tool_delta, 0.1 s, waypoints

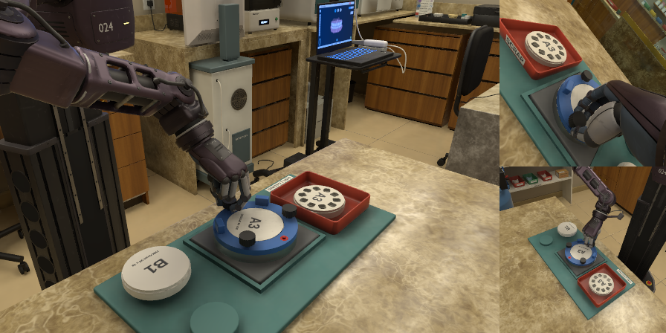R -36 362 583, -2 100 1, 91 2 -42, 16, tips 11 25 104, 21 54 105, 5 52 104, -8 34 49, -18 34 45. Base. Camera 427, 0 45 89, 100 0 0

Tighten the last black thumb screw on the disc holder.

R502501500500500529484t504513496i498492497m501497499r500500499l500501499 B500500500
